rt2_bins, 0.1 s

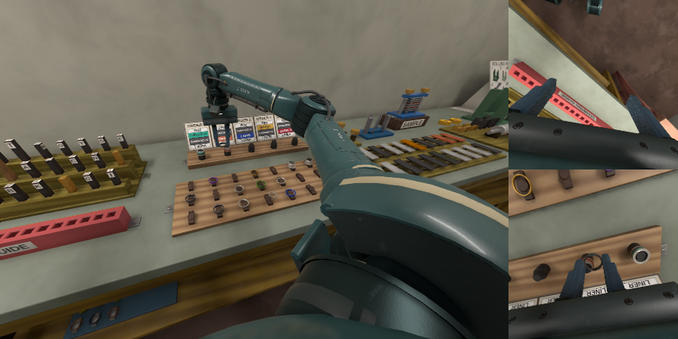R 546 -396 65, 0 1 -100, 51 86 1, 27. L 427 196 207, 0 0 -100, 0 100 0, 110. Base. Head -48 35. Camera 89 -65 333, 55 -60 -57, -74 -67 0

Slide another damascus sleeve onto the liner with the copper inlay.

0 130 122 125 128 128 128 198 128 128 128 128 128 128 0 128 128 128 128 128
